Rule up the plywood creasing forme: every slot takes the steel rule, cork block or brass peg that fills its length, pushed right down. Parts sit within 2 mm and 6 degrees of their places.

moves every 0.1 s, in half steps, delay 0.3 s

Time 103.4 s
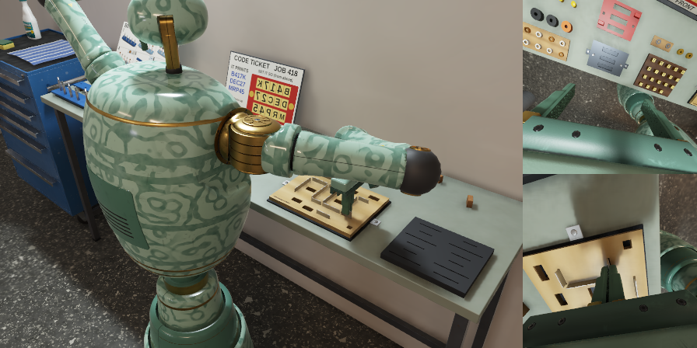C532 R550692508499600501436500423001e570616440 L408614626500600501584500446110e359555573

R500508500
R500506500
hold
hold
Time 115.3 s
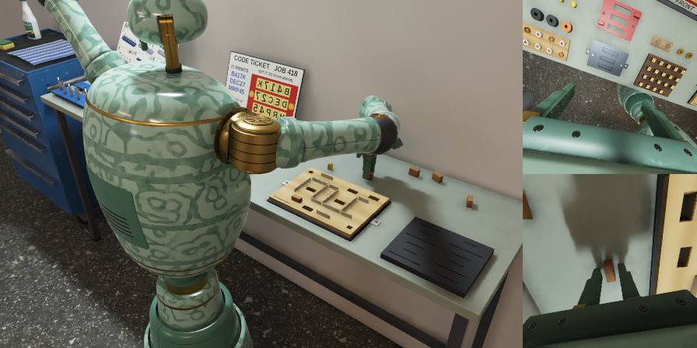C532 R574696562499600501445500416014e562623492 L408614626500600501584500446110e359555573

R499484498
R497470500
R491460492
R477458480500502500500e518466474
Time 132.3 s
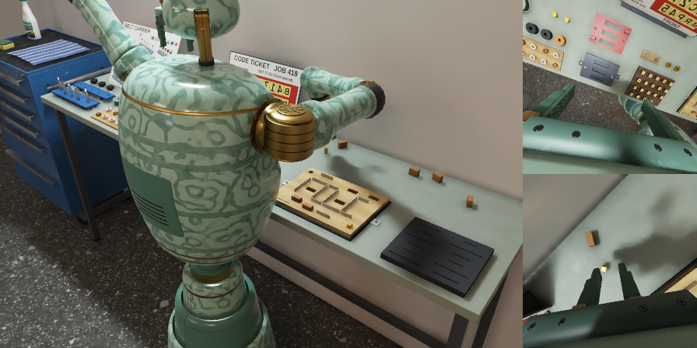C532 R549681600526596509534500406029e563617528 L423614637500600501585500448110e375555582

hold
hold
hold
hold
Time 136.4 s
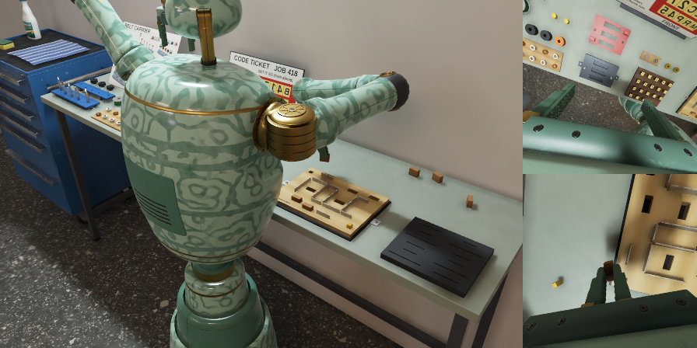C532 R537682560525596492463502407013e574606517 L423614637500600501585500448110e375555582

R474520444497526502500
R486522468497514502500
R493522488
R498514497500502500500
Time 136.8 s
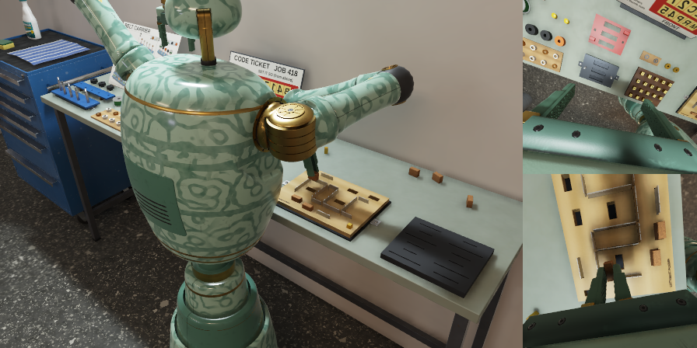C532 R529685542521596483437500422013e575604516 L423614637500600501585500448110e375555582

hold
hold
hold
R500504500
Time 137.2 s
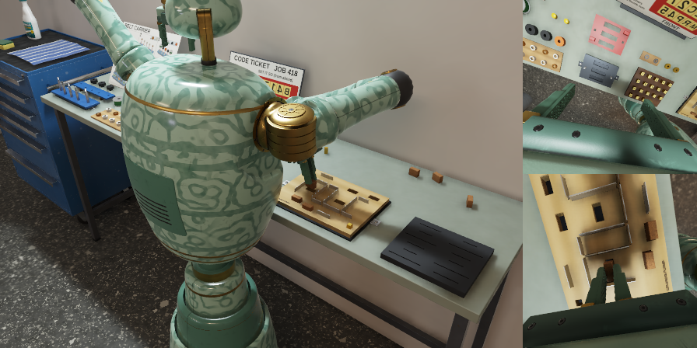C532 R528688540520596482435499424013e575606517 L423614637500600501585500448110e375555582

R502508499
R502510499
R500510500
R499510498
R499510498
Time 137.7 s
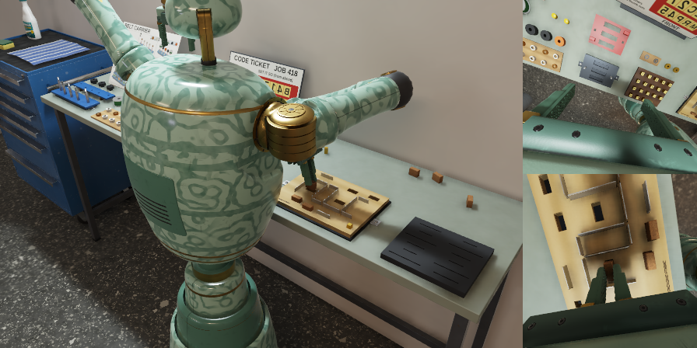C532 R528690540520596482435499424013e575607517 L423614637500600501585500448110e375555582

R500510500
R500512500
R500512500
R499510498
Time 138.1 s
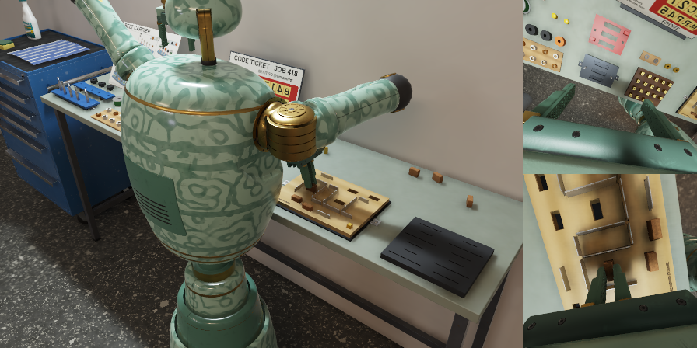C532 R528692540520596482435499424013e575609517 L423614637500600501585500448110e375555582

hold
hold
R500502497500500500510
R500500497500500500509
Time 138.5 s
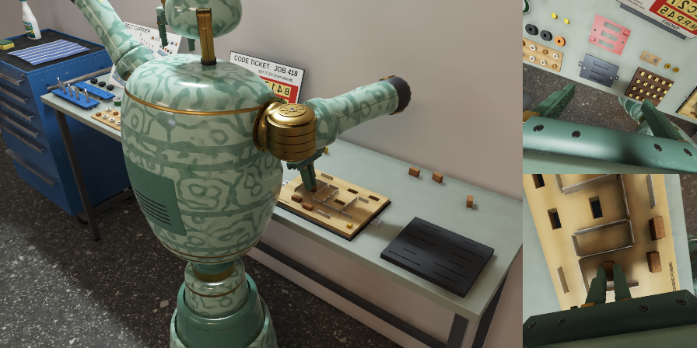C532 R528694540521596482435500424013e574610517 L423614637500600501585500448110e375555582

R500498500
hold
R500496500
R500492500
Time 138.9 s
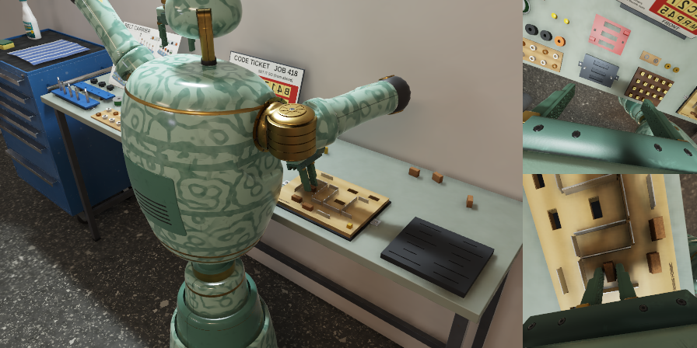C532 R528694540521596482435500424022e574610518 L423614637500600501585500448110e375555582

R502486499
R504480499
R520476503501506502500
R539476505502516503523
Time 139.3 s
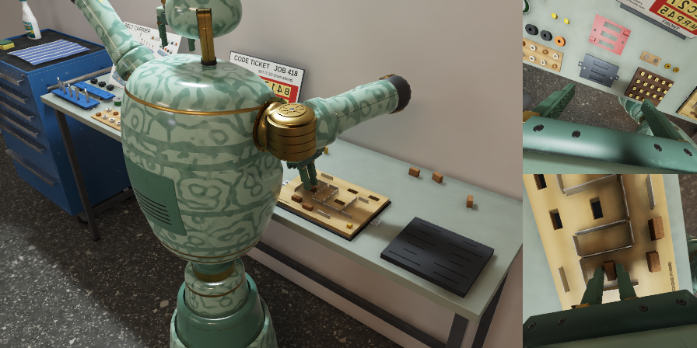C532 R528692540521596482435500424022e574610517 L423614637500600501585500448110e375555582

R565478508505532506500
R585482512509546508500
R594488513511554507500
R598492515512558506500
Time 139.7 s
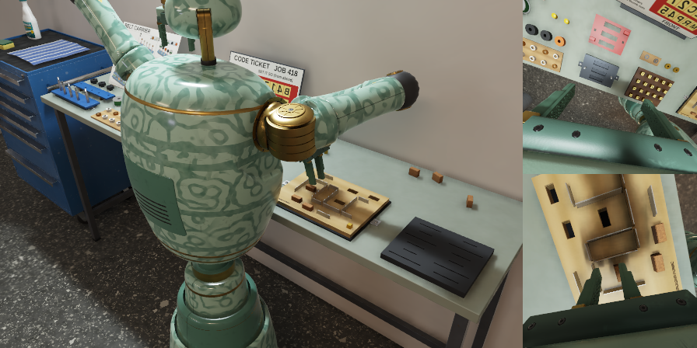C532 R535687541517597482429499430044e578606513 L423614637500600501585500448110e375555582

R599496517514560505500
R601498516514560505500
R601500516514560502500
R599500517514560499500
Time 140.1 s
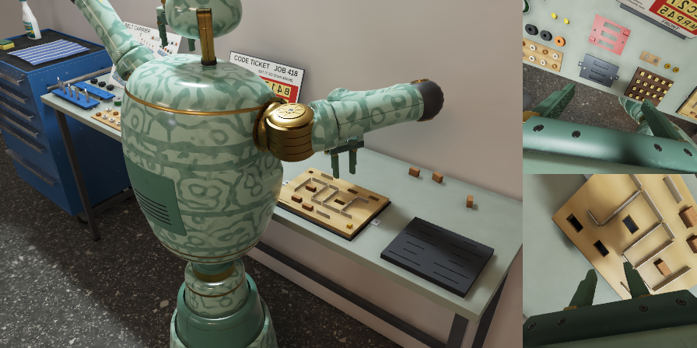C532 R555685545504599486406499465045e586604496 L423614637500600501585500448110e375555582

R602500517516560498500
R603500519515560496500
R603500519514560495500
R605500518515560493500
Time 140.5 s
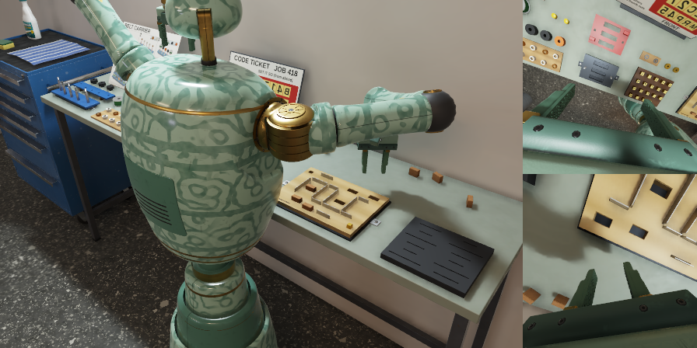C532 R578685549498600496401498511045e589606484 L423614637500600501585500448110e375555582

R605500518515562491500
R603500516511560489500
R602502517510558487500
R593504516509554488500
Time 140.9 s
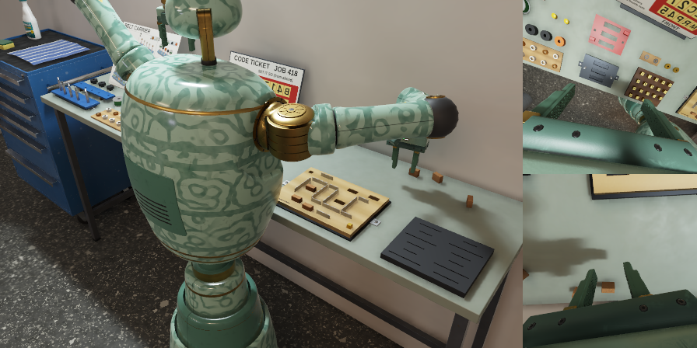C532 R604685554503600508420498560045e590608481 L423614637500600501585500448110e375555582

R571508513507540489500
R547514509504526492500
R524514504504514495500
R505514504
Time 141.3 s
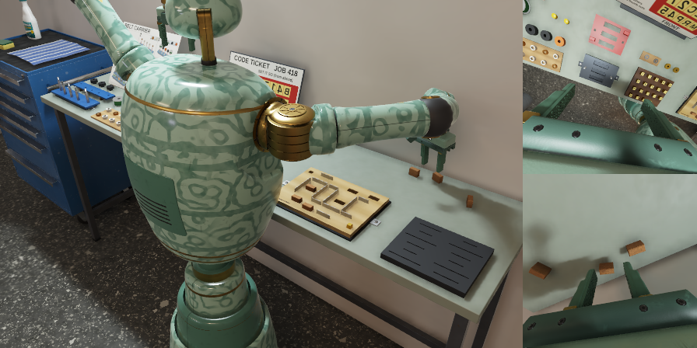C532 R623686557512599510446498584045e589610486 L423614637500600501585500448110e375555582

hold
hold
hold
hold
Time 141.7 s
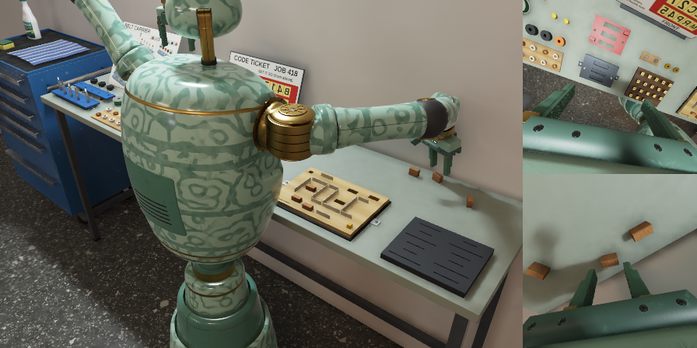C532 R627689557516598510454498589045e588613489 L423614637500600501585500448110e375555582

R497514500
R496526498
R496526498
R497520500
R498510501
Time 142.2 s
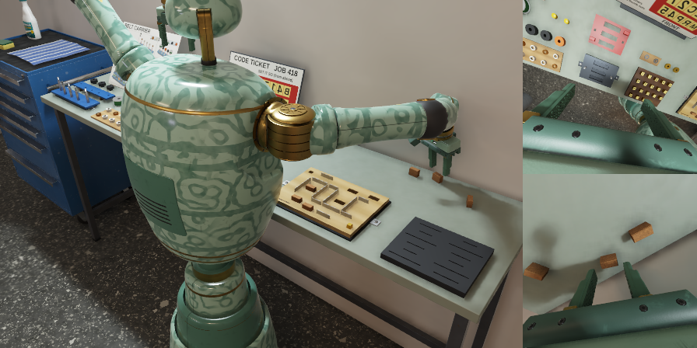C532 R627692557516598511454498589045e588615490 L423614637500600501585500448110e375555582

R500504500500500500460
R500500500500500500460
R499500498500500500460
R499500498500500500490
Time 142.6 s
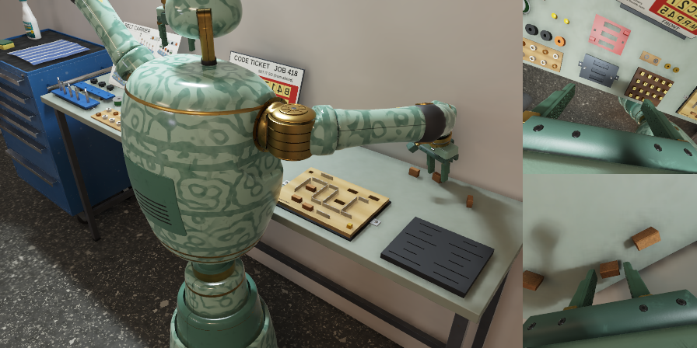C532 R627695558516598511454498589045e588616490 L423614637500600501585500448110e375555582

R499496498500500500490
R500482500500500500490e501484502
R497468500
R485460497500498500500
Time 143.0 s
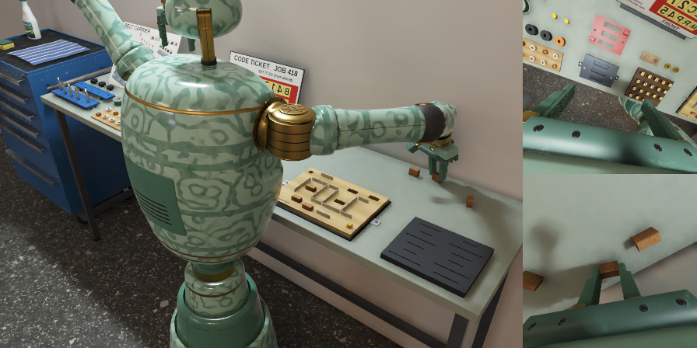C532 R627695557516598511454498589029e588616490 L423614637500600501585500448110e375555582

R470460490
R444462483500494500500
R418468475498488501500
R398476470498484501500
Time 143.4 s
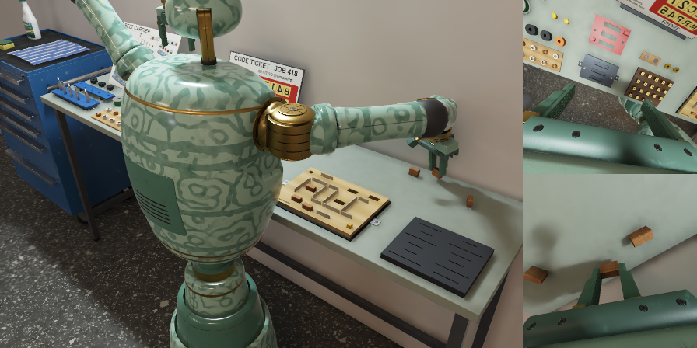C532 R625688557516598511453498588029e589610486 L423614637500600501585500448110e375555582

R387486468498482501500
R383494466498480501500
R384498468500480503500e501486472
R384500468500480503500e499488486
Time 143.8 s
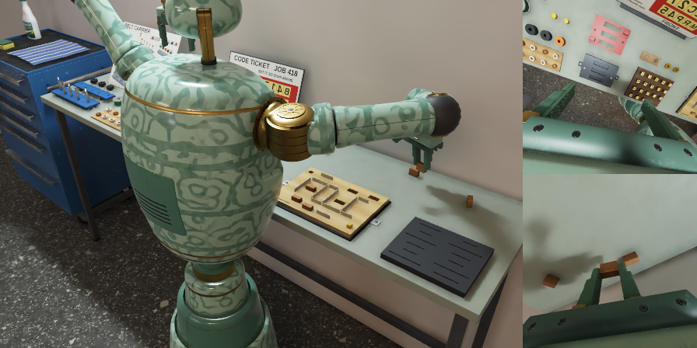C532 R606682551516598512445499583029e590604475 L423614637500600501585500448110e375555582

R384502468497480502500
R387506468498480501500
R396512470500482503500
R419516477500486503500
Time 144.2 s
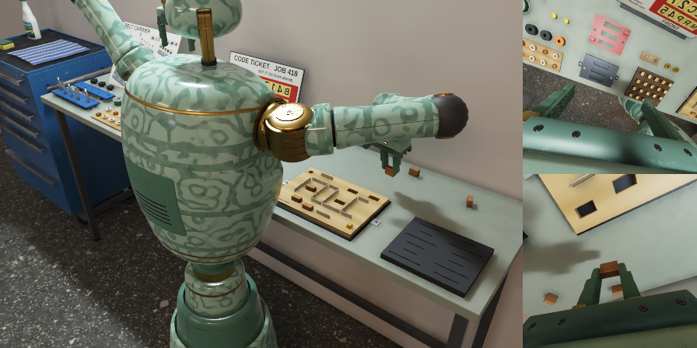C532 R581682544514598514433499574029e590602471 L423614637500600501585500448110e375555582

R446520486498490501500
R471524492
R489522496500498500500
R499512498
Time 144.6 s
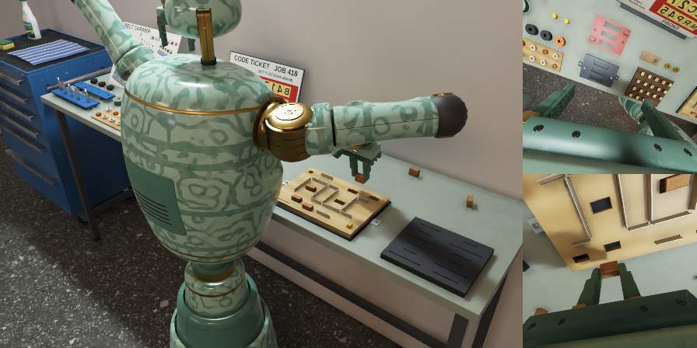C532 R562684539512598515425499566029e590603472 L423614637500600501585500448110e375555582

hold
hold
hold
R500502500
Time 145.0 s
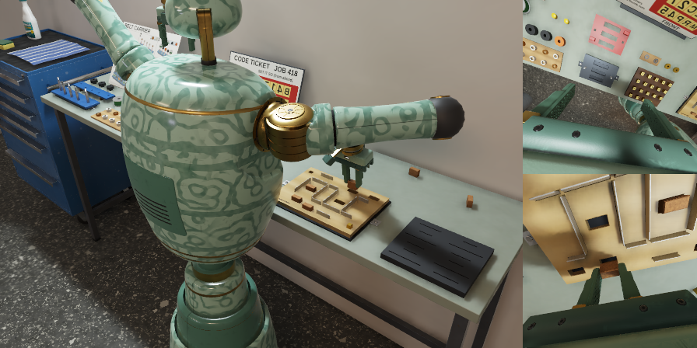C532 R559688538511598515424499565029e590606475 L423614637500600501585500448110e375555582

R499506498
R499510498
R500510500
R500510500
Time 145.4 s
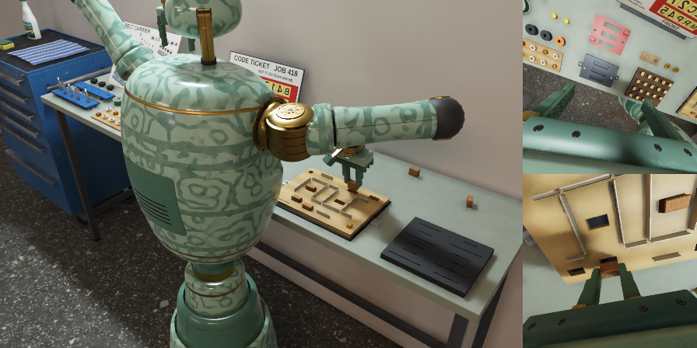C532 R559689538511598515424499565029e590606475 L423614637500600501585500448110e375555582

R499510498
R499510498
R500510500
R500512500
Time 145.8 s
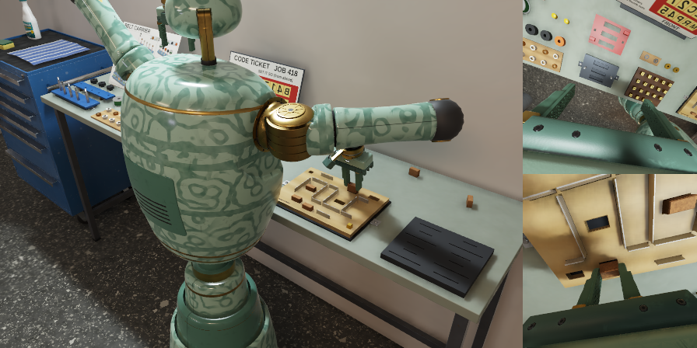C532 R559691538511598515424499565029e590607475 L423614637500600501585500448110e375555582

R500512500
R500508500
hold
hold
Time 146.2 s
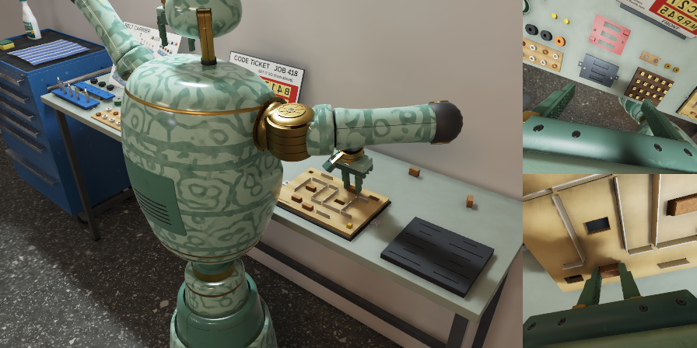C532 R559694538511598515424499565029e590609476 L423614637500600501585500448110e375555582

hold
R500502500500500500510
R500500500500500500509
R500498500
hold
R499494498
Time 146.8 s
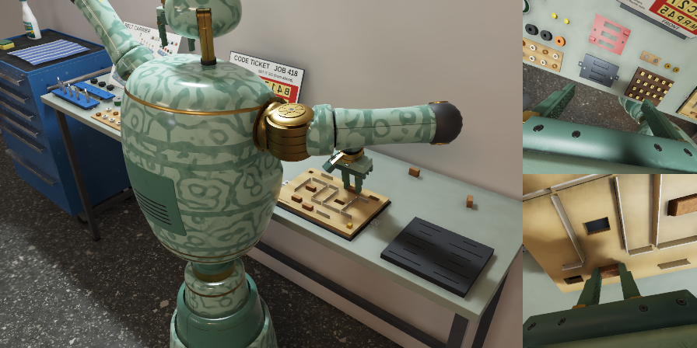C532 R559694538511598515424499565039e590609476 L423614637500600501585500448110e375555582

R499492498
R502486499
R504480502500498500500
R515476509498494501500
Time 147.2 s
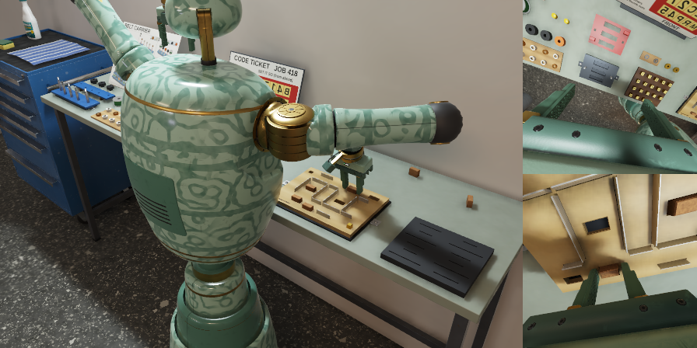C532 R559693538511598515424499565038e590609475 L423614637500600501585500448110e375555582

R527476515497486502491
R546478523497470502500
R560482532496456501500
R568486536494448502500
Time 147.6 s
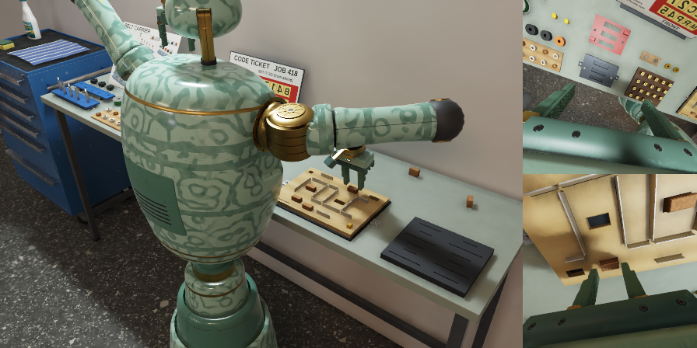C532 R560689539511598515422499563038e590606474 L423614637500600501585500448110e375555582

R568492536491444502500
R568496536493442501500
R571498536493440501500
R573500535492440499500
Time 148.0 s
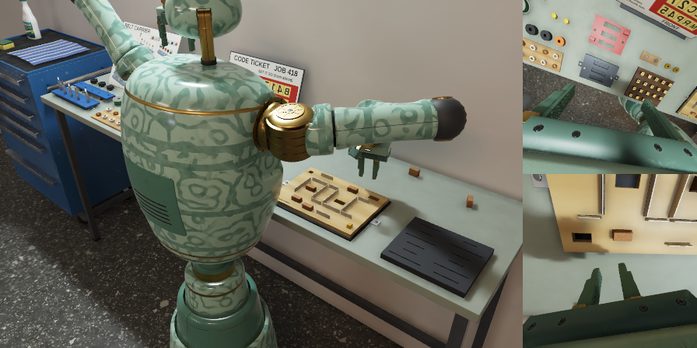C532 R574685546504599514405499532029e590605474 L423614637500600501585500448110e375555582

R571500536493440498500
R570500535493442498500
R571500536494442495500
R570504535494444495500
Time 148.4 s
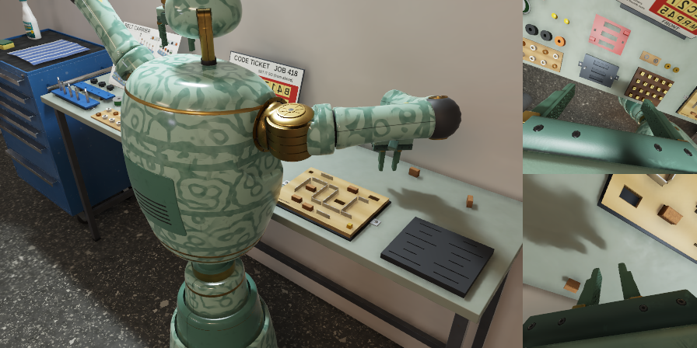C532 R588685554498600509400499493029e590607479 L423614637500600501585500448110e375555582

R564508531494448495500
R548512523496458495500
R532514516499472496500
R518514507499486496500
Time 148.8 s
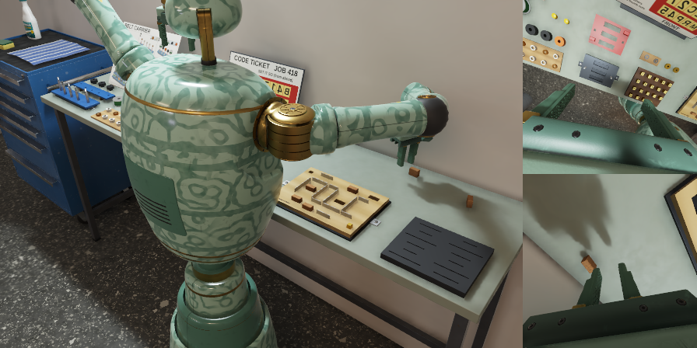C532 R603685562497600504412499452029e588612491 L423614637500600501585500448110e375555582

R507516502
hold
R502502499
hold
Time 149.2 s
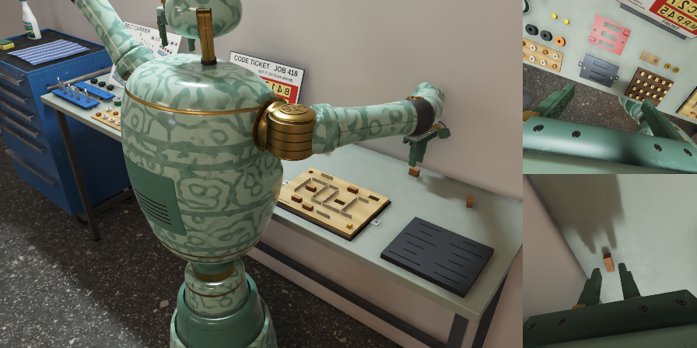C532 R611689566498600501426499433029e584617500 L423614637500600501585500448110e375555582

hold
hold
hold
R497514500500496500500
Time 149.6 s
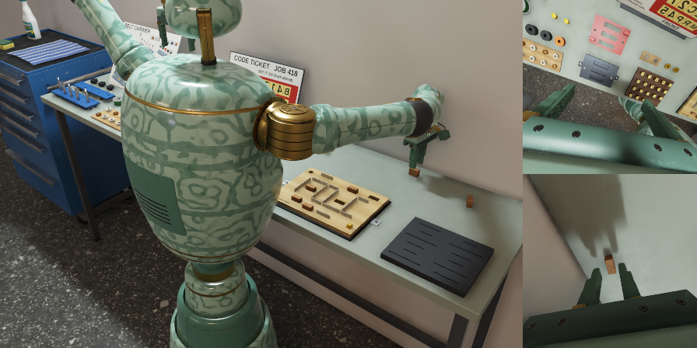C532 R611690566499600501426500433029e584617500 L423614637500600501585500448110e375555582

R497526500500492500500
R497526500
R498518501e496504505
R500510500
R500502500500500500471
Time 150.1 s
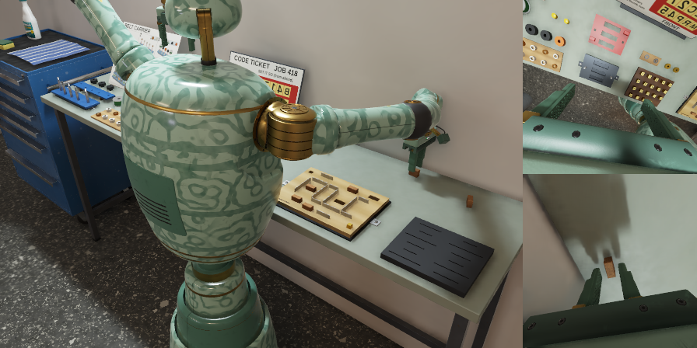C532 R611694566499600501428500431029e584619501 L423614637500600501585500448110e375555582

hold
R499500498
hold
R499498498
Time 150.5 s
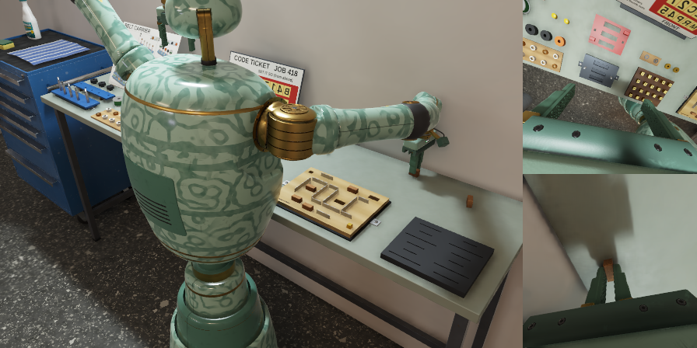C532 R611696566499600501428500431013e583620502 L423614637500600501585500448110e375555582

R500484500
R499468498
R487458493
R473458481
R447462465500498500500
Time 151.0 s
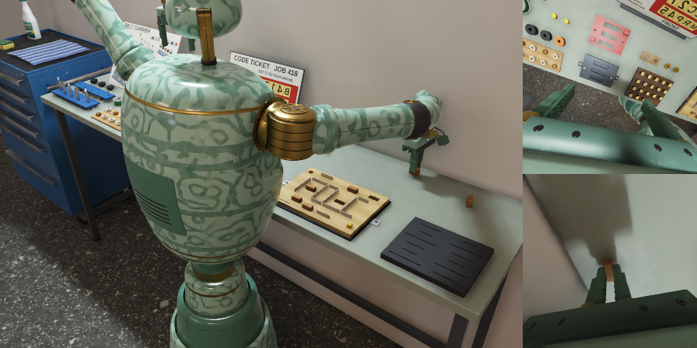C532 R611692566499600501428500431013e584618501 L423614637500600501585500448110e375555582

R421468447501496502500e525462428
R404476438500496503500
R395484432498496504500
R391494430497494502500
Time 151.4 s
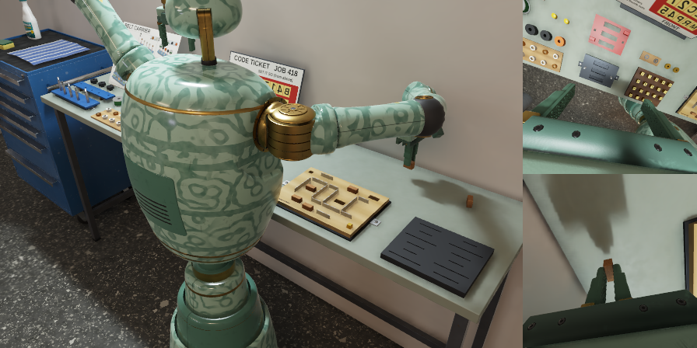C532 R600684559500600502429502429013e589611488 L423614637500600501585500448110e375555582

R391500430497494502500
R392500429498494501500
R392502429498494501500
R393506431
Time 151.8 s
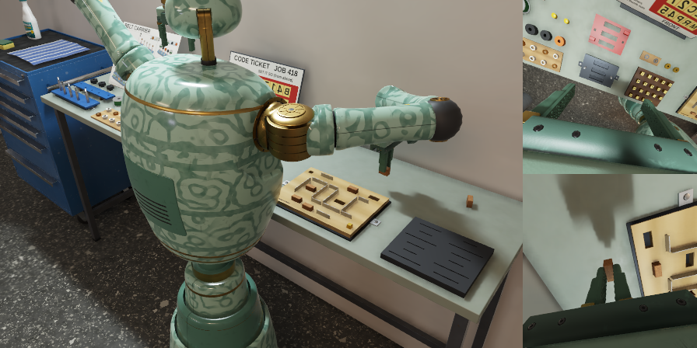C532 R580682546500600501431501427013e590607477 L423614637500600501585500448110e375555582

R404510438500496503500e498498494
R425516452500496503500e500502500
R450520468e499510508
R474524482498498501500e501516507
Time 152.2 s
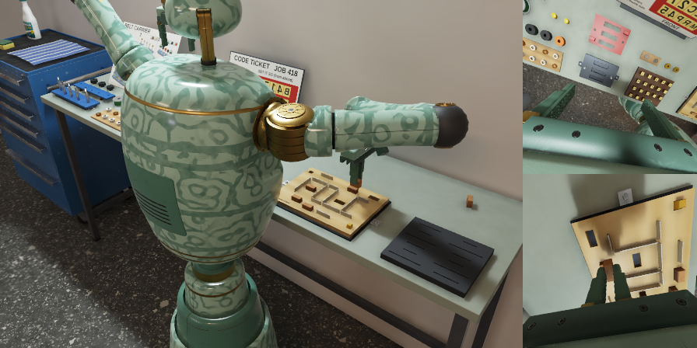C532 R554683529500600501434501425013e591607469 L423614637500600501585500448110e375555582

R489522493
R498512497
hold
R500500500
